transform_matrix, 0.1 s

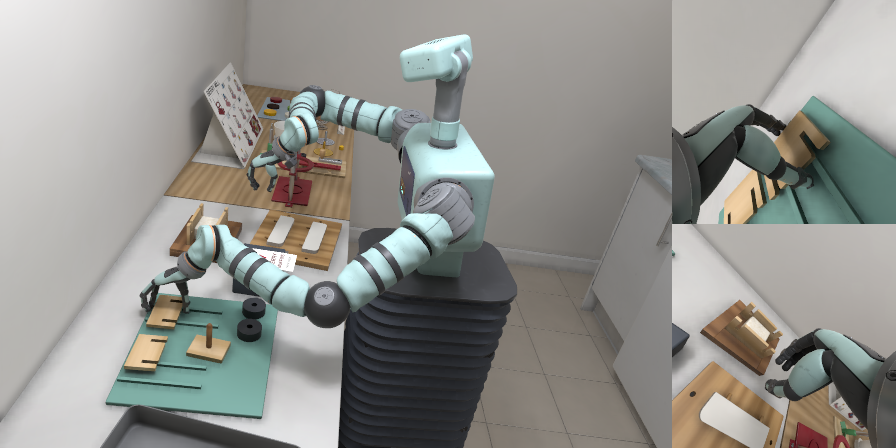R 453 -102 1047, -6 -10 -99, 96 -26 -3, 24, tips 13 21 104, 18 57 106, 4 58 105. L 626 234 887, 0 13 -99, -100 3 0, 70, tips 13 2 105, 17 -80 107, 4 -80 105. Base. Camera 376 1251 1710, -8 -87 -48, -99 2 13
right matrix: 0.259 0.964 -0.059 0.453 0.960 -0.264 -0.097 -0.102 -0.109 -0.031 -0.994 1.047; gripper: 0.024; thumb: 0.013 0.021 0.104; index: 0.018 0.057 0.106; middle: 0.004 0.058 0.105
left matrix: -0.032 -0.999 0.000 0.626 -0.991 0.032 0.131 0.234 -0.131 0.004 -0.991 0.887; gripper: 0.070; thumb: 0.013 0.002 0.105; index: 0.017 -0.080 0.107; middle: 0.004 -0.080 0.105
base: 0.000 0.000 0.000

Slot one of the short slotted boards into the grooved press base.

right gripper: 0.025; thumb: 0.013 0.020 0.104
left matrix: -0.032 -0.999 0.000 0.626 -0.991 0.031 0.131 0.234 -0.131 0.004 -0.991 0.886; gripper: 0.069; thumb: 0.014 0.000 0.104; index: 0.018 -0.084 0.105; middle: 0.004 -0.077 0.105
